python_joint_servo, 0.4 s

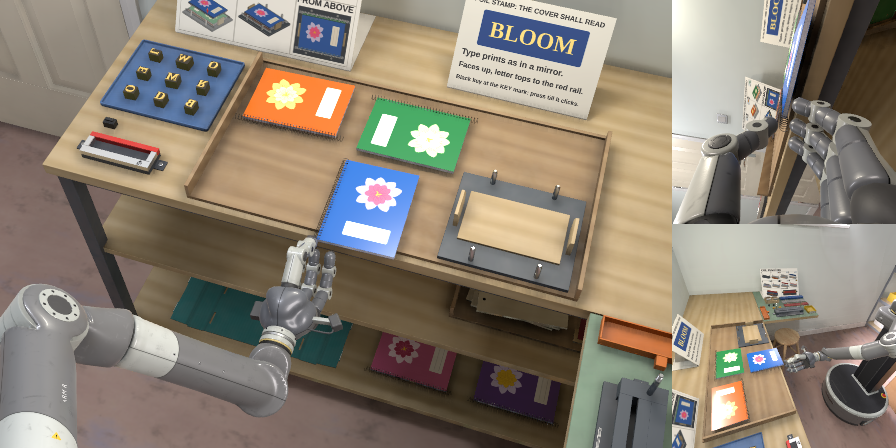R joints -40 101 -43 95 61 -91 -118, 775 -13 21, 100 4 0, 0 -16 -99, 15, tips 0 -21 176, 30 19 178, 0 18 178, -30 19 178. Torso joints 824. Base. Camera -32 -344 1303, 56 19 -81, 32 -95 -1
arm.servo_j([-0.691, 1.768, -0.754, 1.657, 1.069, -1.587, -2.059])
arm.gripper.move(0.015)
arm.move_thumb(0.000, -0.021, 0.176)
arm.move_index(0.030, 0.019, 0.178)
arm.move_middle(0.000, 0.018, 0.178)
arm.move_ring(-0.030, 0.019, 0.178)
torso.move(0.824)
base.move(0.000, 0.000, 0.000)

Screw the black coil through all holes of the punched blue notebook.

arm.servo_j([-0.581, 1.678, -0.644, 1.658, 1.008, -1.691, -1.545])
arm.gripper.move(0.007)
arm.move_thumb(0.000, -0.017, 0.176)
arm.move_index(0.030, 0.011, 0.178)
arm.move_middle(0.000, 0.014, 0.178)
arm.move_ring(-0.030, 0.011, 0.178)
torso.move(0.822)
